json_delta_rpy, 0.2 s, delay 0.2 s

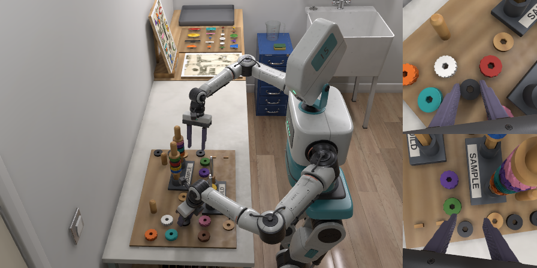R 541 -165 85, 5 19 -98, 96 -27 0, 57. L 566 232 26, 29 -24 -93, -63 -78 0, 42. Base. Camera 386 1319 1335, 7 -78 -62, -100 -6 -4

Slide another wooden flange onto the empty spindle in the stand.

{"right": {"position": {"x": 11.1, "y": -3.6, "z": -4.4}, "rotation": {"roll": 2.8, "pitch": -1.3, "yaw": -7.7}, "grip": 0.47}, "left": {"grip": 0.25}}
